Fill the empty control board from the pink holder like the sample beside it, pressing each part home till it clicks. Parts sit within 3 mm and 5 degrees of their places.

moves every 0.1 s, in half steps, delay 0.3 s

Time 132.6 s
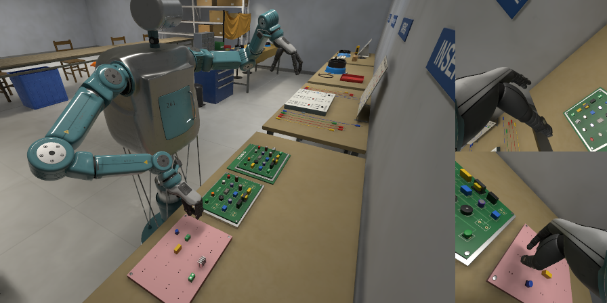C532 R473657385503600498586496450008t515530624i515564625m506544574e391580370 L570559518500600500412500548096t515512623i521394624m504394625e530560581

R472522430
R483536456
R491542479
R497536495
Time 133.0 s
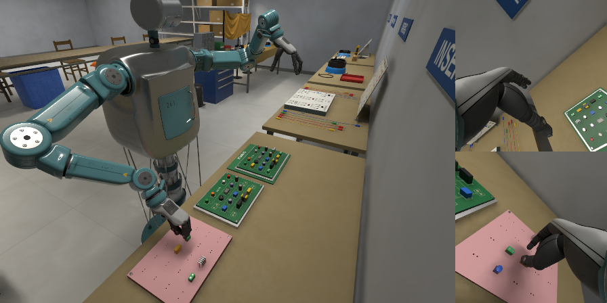C532 R467659369503600498587496451008t515530624i515564625m506544574e384572369 L570559518500600500412500548096t515512623i521394624m504394625e530559581

R500524500
hold
R500504500
hold
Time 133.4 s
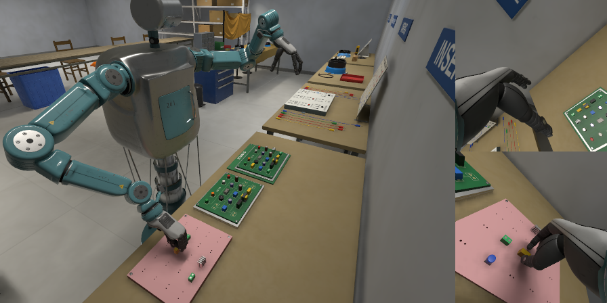C532 R466666366503600498587496451008t515530624i515564625m506544574e385576370 L570559518500600500412500548096t515512623i521394624m504394625e530559581

R500500500
hold
R502500501500498500500t500504500i500495500
R500502500
R500502500t500504500i500495500
Rt500504500i501494500
Rt500499500i501494500
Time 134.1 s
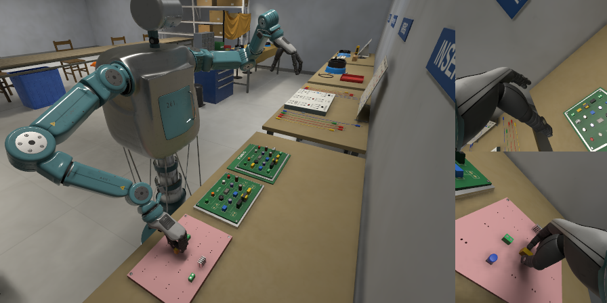C532 R466666366503600498587496451006t515532624i515562626m506544574e385576370 L570559518500600500412500548096t515512623i521394624m504394625e530559581

Rt501503499i501496499
Rt501509497i501493496m500500498
Rt502515495i502489495m501500497
R500494500
